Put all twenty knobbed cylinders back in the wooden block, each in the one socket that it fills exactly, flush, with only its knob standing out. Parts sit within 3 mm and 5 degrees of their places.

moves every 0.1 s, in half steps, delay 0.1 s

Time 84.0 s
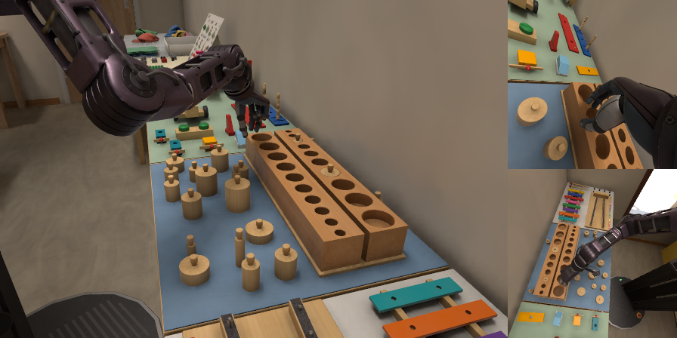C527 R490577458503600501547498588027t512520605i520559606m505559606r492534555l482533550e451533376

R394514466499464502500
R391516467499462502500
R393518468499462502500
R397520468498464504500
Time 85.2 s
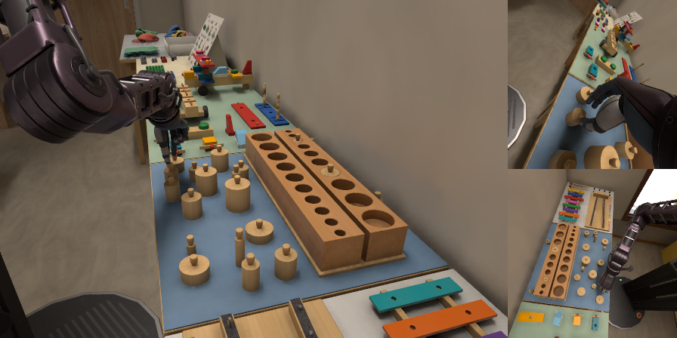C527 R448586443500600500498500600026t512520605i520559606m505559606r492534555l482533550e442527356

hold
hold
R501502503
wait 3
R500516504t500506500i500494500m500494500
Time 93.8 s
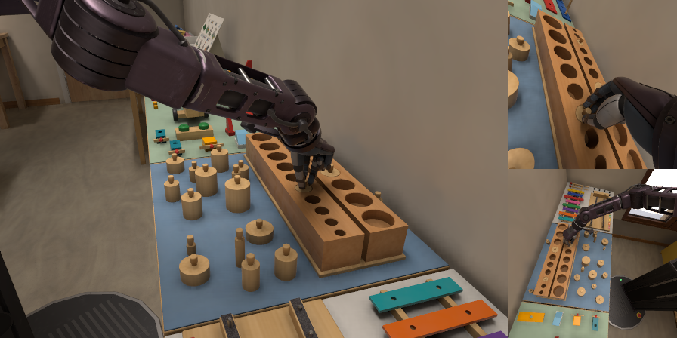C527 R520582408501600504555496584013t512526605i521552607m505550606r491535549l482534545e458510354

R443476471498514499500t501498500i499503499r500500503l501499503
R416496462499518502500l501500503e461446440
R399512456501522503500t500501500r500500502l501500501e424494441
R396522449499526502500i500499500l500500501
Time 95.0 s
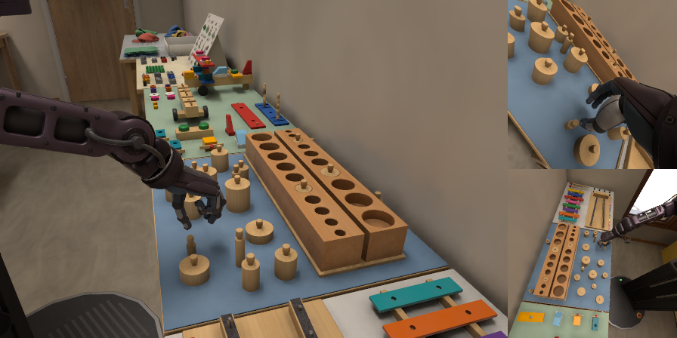C527 R471588381500600501584499554027t513520605i520559605m505559606r491534555l482533550e405512335

hold
hold
hold
hold
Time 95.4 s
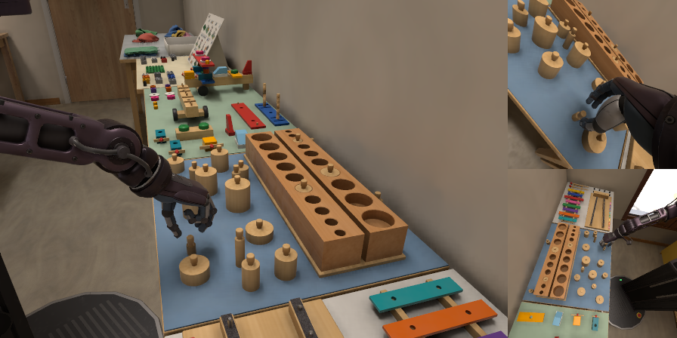C527 R469590380500600500586500552027t513520605i520559605m505559606r491533556l482533550e402513336

R499516502t500506500i500495500m500494500
R501530503
R501530503t500506500i500494500m500494500
R501520503t500506500i500494500m500494500
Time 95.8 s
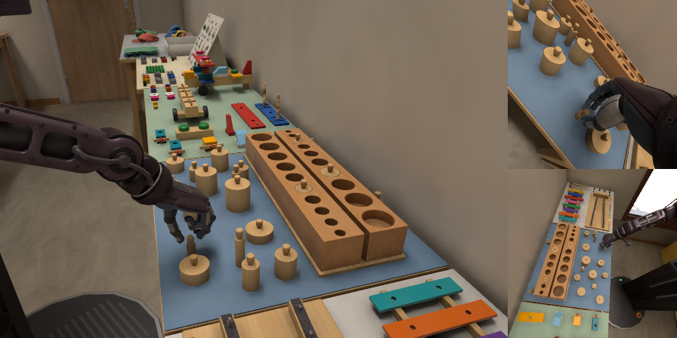C527 R469594380500600500586500552017t513525605i520555605m505554606r491533556l482533550e402514337

R499510502t500505500i500494500m500494500
Rt500506500i500494500m500494500
Rt500506500i499494500m500494500
Rt500502499i499498499m500498499
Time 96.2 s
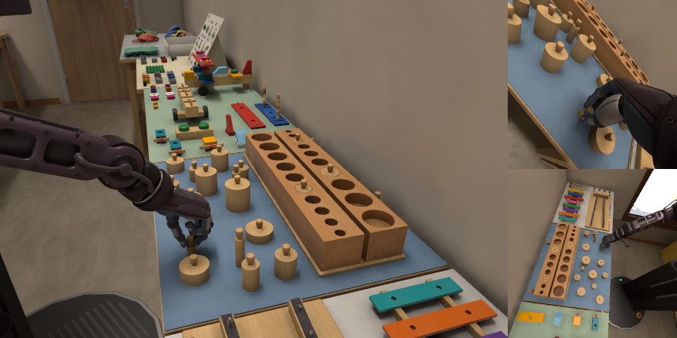C527 R469596380500600500586500552007t513529605i521549606m505548606r491533556l482533550e403516337

Rt500507497i499497498m500497498r500500499l500500499
Rt501509496i499497498r500500497l501500498
Rt501510497i499496499m500496498
Rl501500498
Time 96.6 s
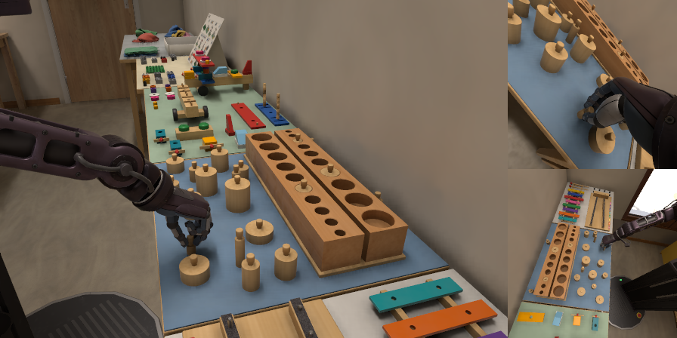C527 R469596380500600500586500552005t513530604i520548605m505548606r492533554l482533549e403516337

Rt501508498i499495499r500500498l500500498
hold
R501496503
R501480503r500501498l500501498
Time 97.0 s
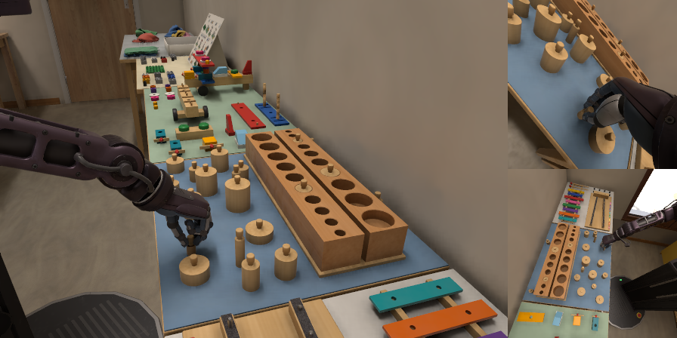C527 R469596380500600500586500552005t513530605i520548606m506548606r492533552l482533547e403516337

R504460502
R518434500
R538418497
R564420494r500501499l500501499e539474484
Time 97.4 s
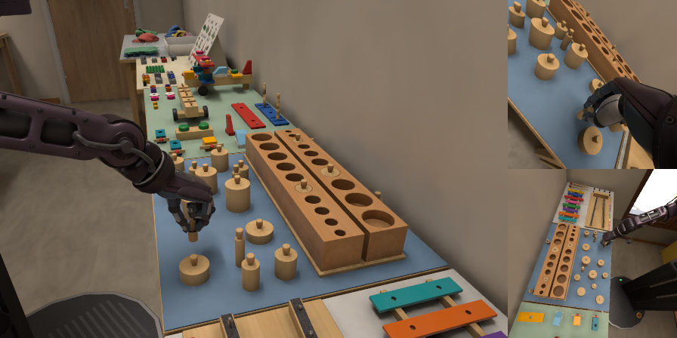C527 R471586380500600500586500552005t513530605i520548606m506548606r492534550l482534545e403512335

R584436493e545500500
R600452493e554524514
R607468489e566532520
R611480489e581522521
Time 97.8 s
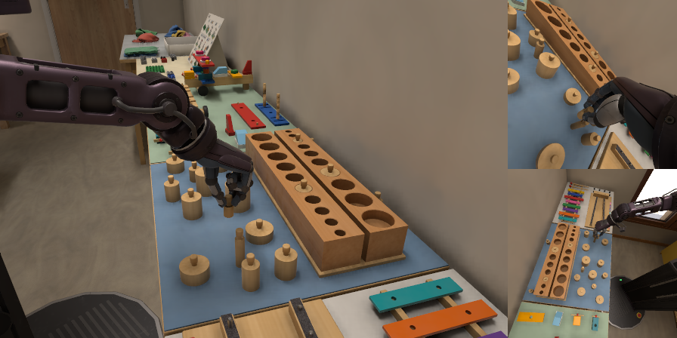C527 R489574378500600500585500552005t513530605i520548606m506548606r492535549l482535544e412510334

R611488489
R612492487
R611498489
R607504489
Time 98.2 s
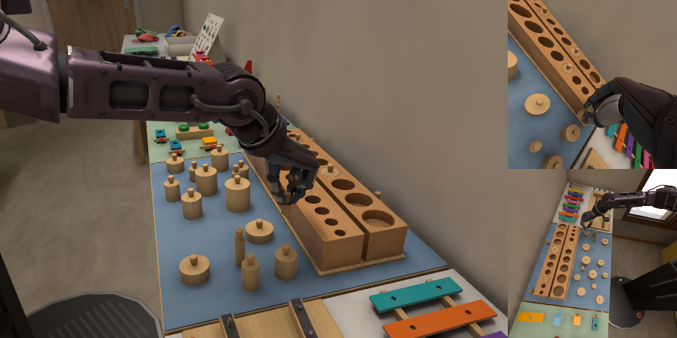C527 R512572375499600501585500552005t513530605i520548606m506548606r492535549l482535544e430511338

R598512489
R569520492
R538524497
R512518499
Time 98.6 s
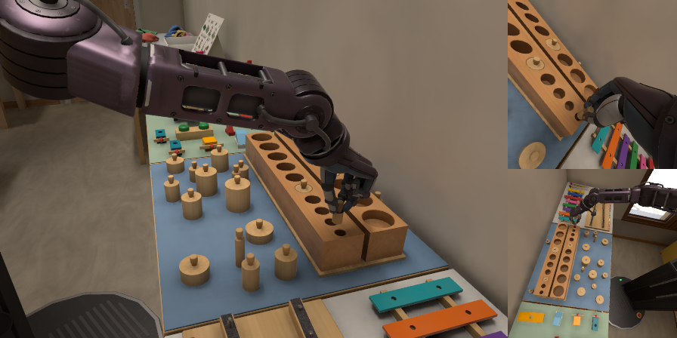C527 R530575373499600500585500552005t513530605i520548606m506548606r492535549l482535544e448511346

R502508501
hold
hold
hold
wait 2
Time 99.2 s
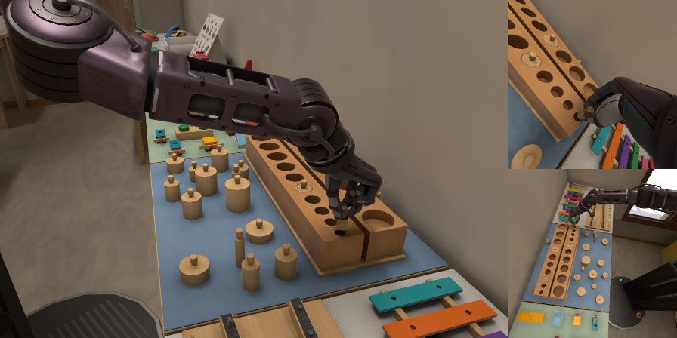C527 R531577372500600500586500552005t513530605i520548606m506548606r492535549l482535544e449512348

R496498503
hold
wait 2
R497502501501500498500
R496506500504500497500
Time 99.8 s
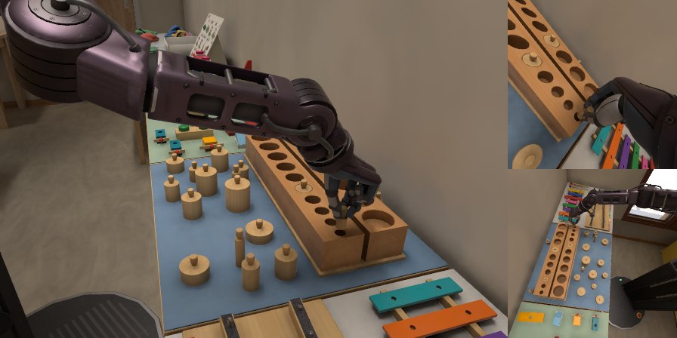C527 R530577373500600500585500552005t513530605i520548606m506548606r492535549l482535544e449512348

R496508500506500496500
R497508501
R499510502
R498510504
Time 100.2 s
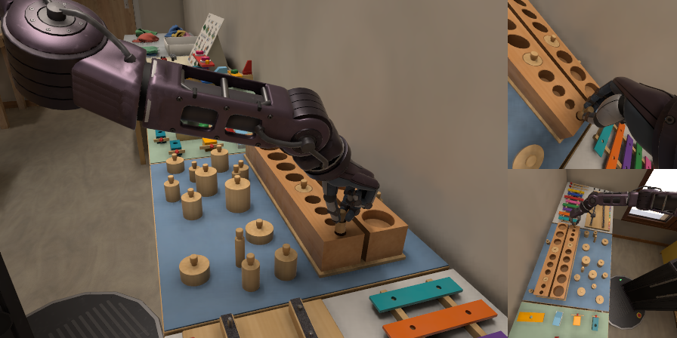C527 R530579372502600503585497552005t513530605i520548606m506548606r492535549l482535544e448514349

R498510504
R499510502
R499510502
R499508502
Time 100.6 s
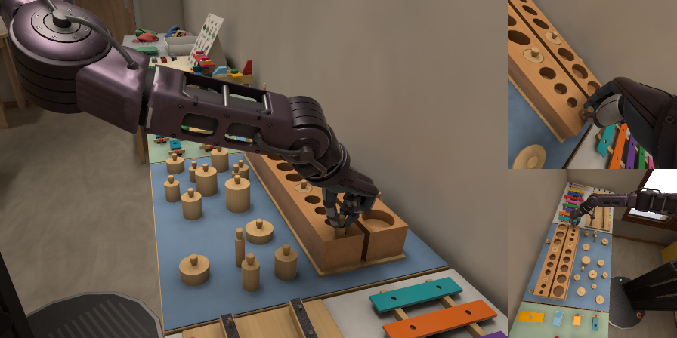C527 R530581372502600503585497552005t513530605i520548606m506548606r492535549l482535544e448516350

R498508504
R497510501
R497510501
R499510502
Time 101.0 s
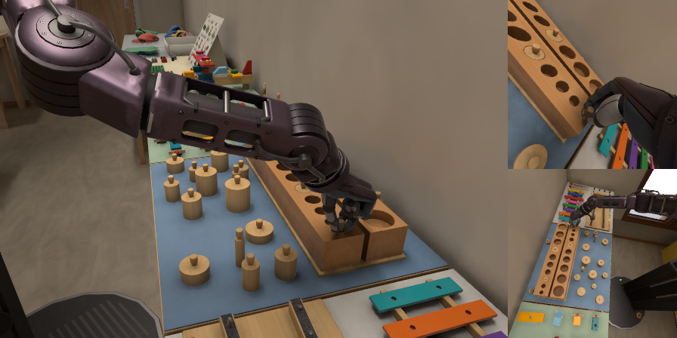C527 R530583372502600503585497552005t513530605i520548606m506548605r492535549l482535544e448517351

R498506504
hold
R497498501
hold
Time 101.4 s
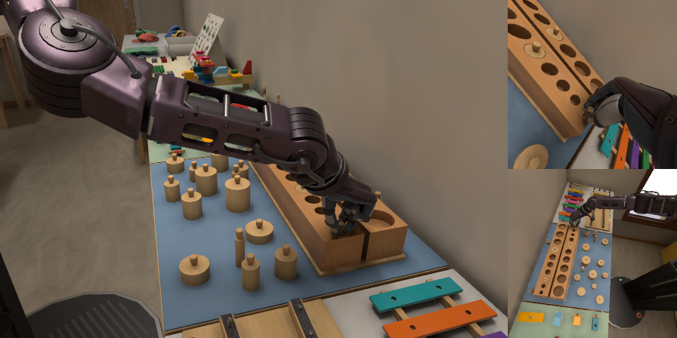C527 R530584372502600503585497552005t513530605i520548606m506548605r492535549l482535544e449518352

R499498502
hold
hold
hold
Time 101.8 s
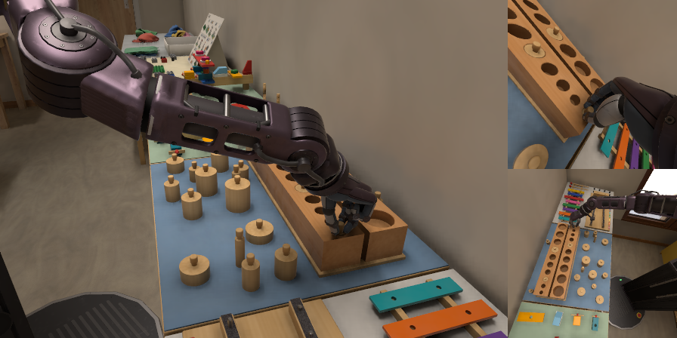C527 R530584372502600503585497552005t513530605i520548606m506548605r492535549l482535544e449518352

Rt501504499i500497499m500498499
R499498502500498500500t500501500i500499500m500499500
R499496502t500498500i500502500m500502500
R499492502t500496500i500504500m500504500
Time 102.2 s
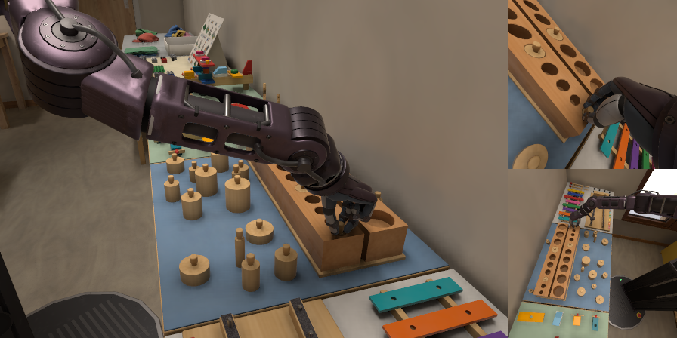C527 R530584372502600503585497553007t513529605i521549606m506548606r492535549l482535544e449518352

R496480503t500491499i501510499m500510499r500500501l500500501
R495468502498498499500t500490499i499511499m500511499r500498503l500500502
R483464498498494499500t500493500i499507500m500507500l500498504
R467470494499488502500t500497500r500498503
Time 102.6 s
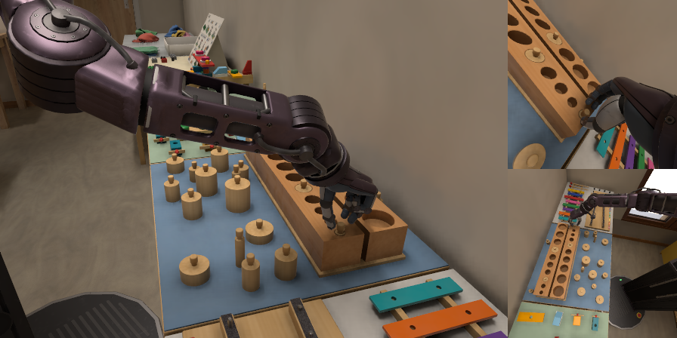C527 R530580372502600503584497553025t513521604i520558605m506558605r492534551l482535545e448516350

R440486490499480502500r500500502l500499502
R422502485497474501500i500499500r500500502l501500501
R418520485495474502500l501500501
R428532488496476503500r500500501l501500501
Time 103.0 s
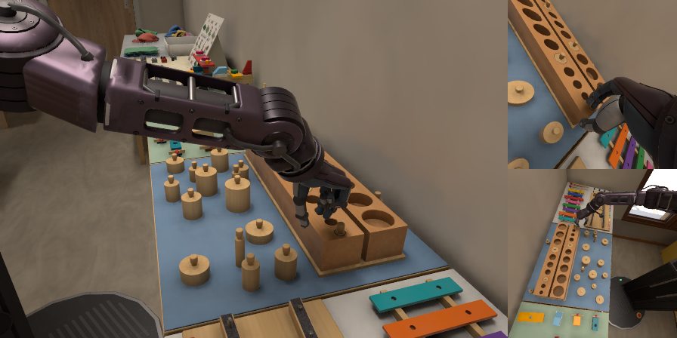C527 R517578369501600501576498565027t513519604i520559606m506559605r492533554l482533548e440513343

R452538493497484501500r500500501l500500501
R479534498l500500501
R493522501500498500500r500501501
Rl500500501
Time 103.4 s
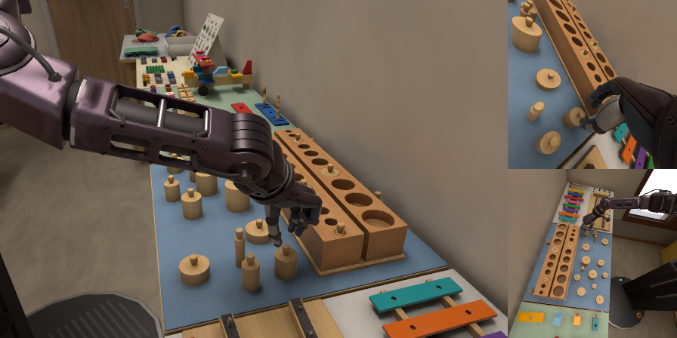C527 R509585368501600500570500572027t513519604i520559606m506559605r492533555l482533549e433516342

hold
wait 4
R502498501
hold
hold
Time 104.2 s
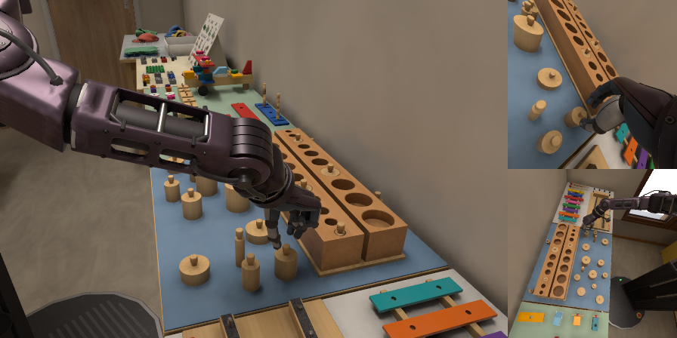C527 R509585368500600500569500572027t513519604i520559606m506559605r492534555l482533550e433517342

hold
R501514503t500505500i500494500m500495500
R501528503
R501528503t500505500i500494500m500495500
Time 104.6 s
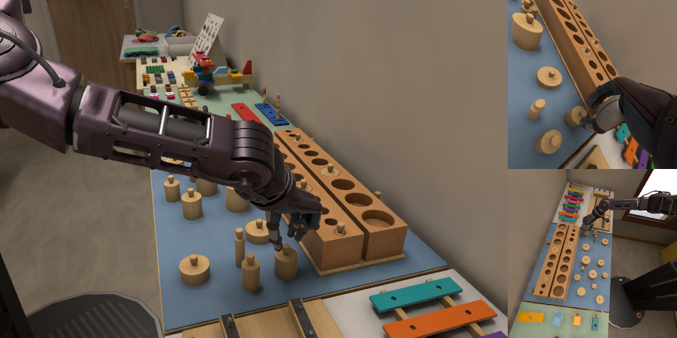C527 R509587368500600500569500572023t513521604i520556606m506557605r492534555l482533550e434517343

R498520504t500504500i500493500m500494500
R498510504t500504500i500494500m500495500
Rt500504500i500493500m500494500
Rt500504500i500493499m500494500
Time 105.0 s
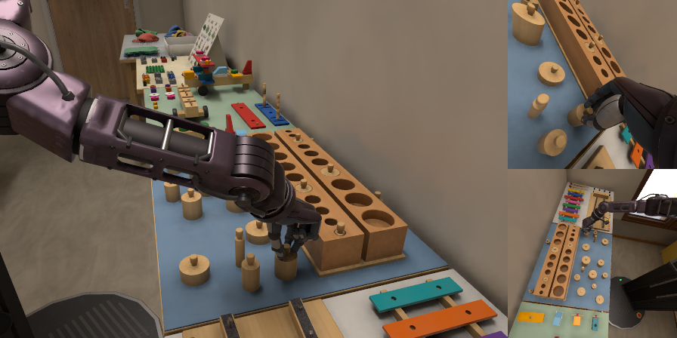C527 R509591368500600500569500572011t513526604i520549606m506550606r492534555l482533550e434520345

Ri500494499m500494500
Rt500499500i500498499m500494500
Rt500505499i499497499m499498499
Rt501511497i498495498m499498498r500500498l500500498
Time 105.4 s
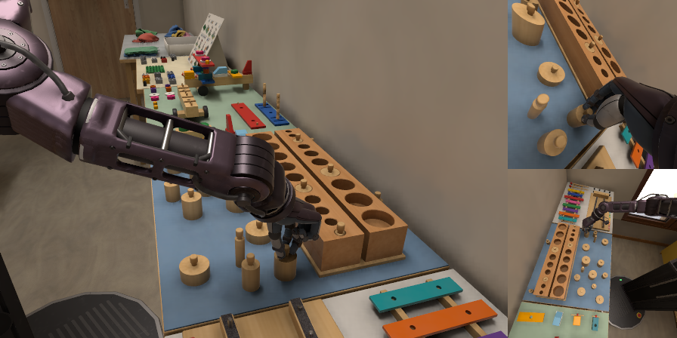C527 R509591368500600500569500572007t512526605i521545606m506545606r492534555l482533550e434520345

Rt501510497i499496499m499499498
Ri499495498m500498498r500500497l501500498
Ri499494498m500497498l501500498
R499496502r500500498
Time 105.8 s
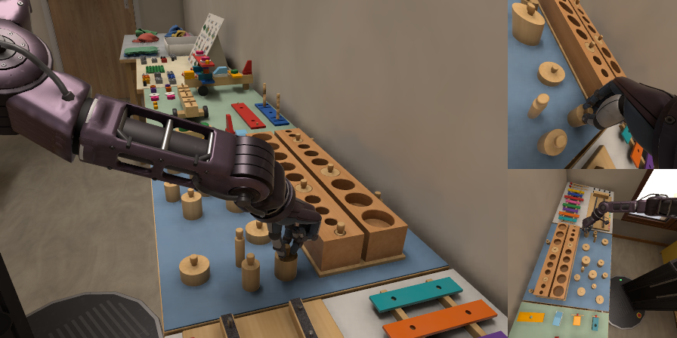C527 R509591368500600500569500572005t512528604i521545606m505546605r492534553l482533548e434520345

R499478502
R501454507t501508498m500497499r500500498l500500498
R503426521i498494498
R504408540r500501498
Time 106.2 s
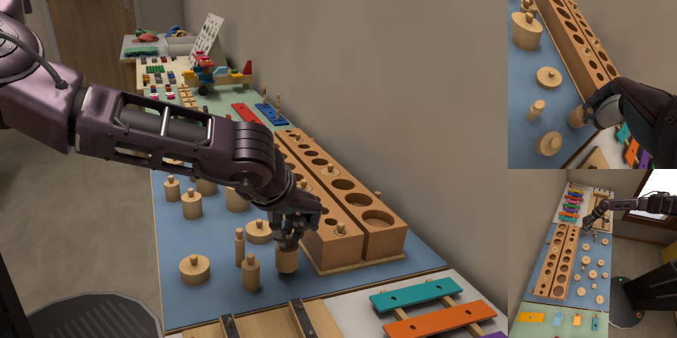C527 R509585368500600500569500572005t512528604i521545606m505546605r492534551l482533546e434517343

R508410567t502509498l500501499
R513428590t502510497i498493498m500496498r500501498l500501499e533464492
R517448607t502511497l500501499
R517466616t502510497l500501498
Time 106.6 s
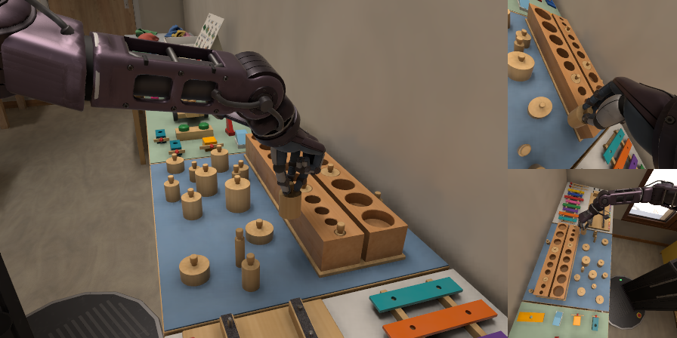C527 R511568383501600500569500572004t512528604i521545606m505546605r492535549l482534545e437509339

R517478621i497493497r499501499
R516490618
R516504614
R515518604
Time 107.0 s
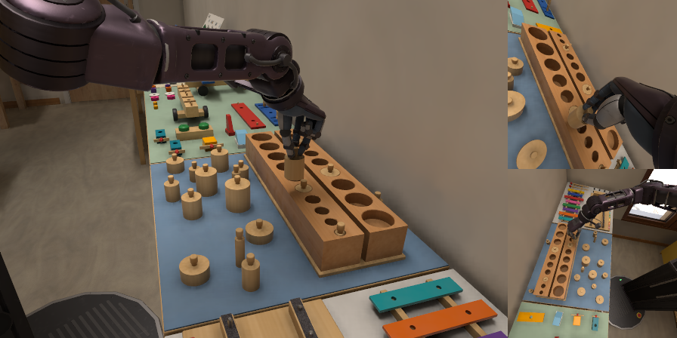C527 R515565407500600499569500572004t512528604i520545606m505546605r491536548l482535543e449509345

R508530572
R503536538
R499526515
hold
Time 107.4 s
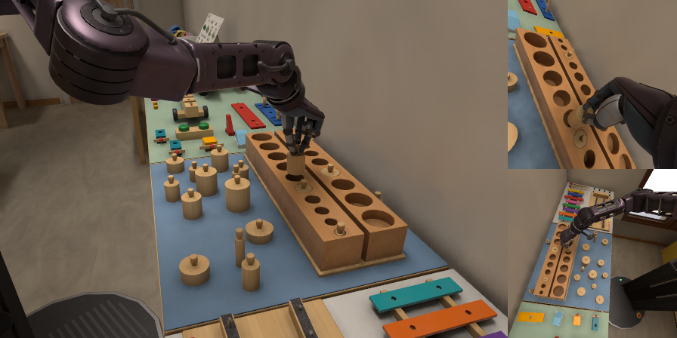C527 R517571419500600500569500572004t512528604i520545606m505546605r491536548l482535543e455515355

R497502501
hold
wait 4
R498498499
hold
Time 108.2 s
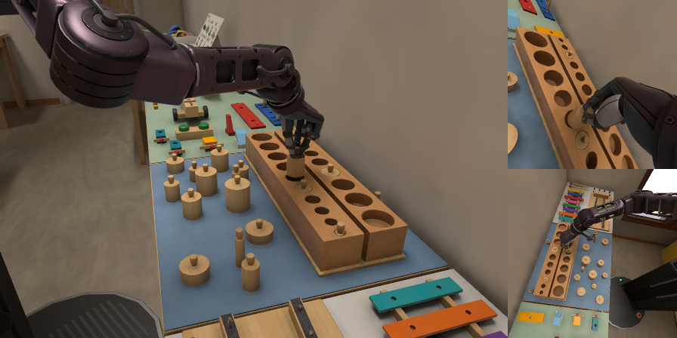C527 R517572419500600500569500572004t512528604i520545606m505546605r491536548l482535543e455516356

hold
R497500501
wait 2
R499502502506500501500
R499506502513500502500
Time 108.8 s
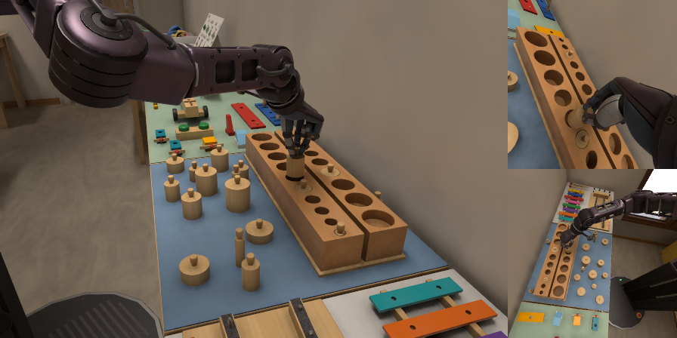C527 R517572419500600500569500572004t512528604i520545606m505546605r491536548l482535543e454516356

R499510502510500503500
R499510502
R499510502
R499510502
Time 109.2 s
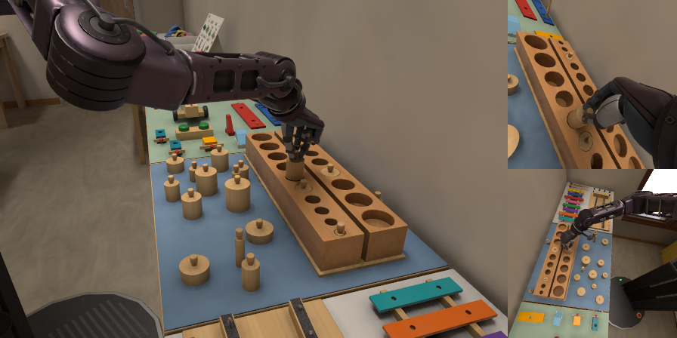C527 R517574419499600506569497572004t512528604i520545606m505546605r491536548l482535543e454517356

R499510502
R499510502
R497510501
R497508501
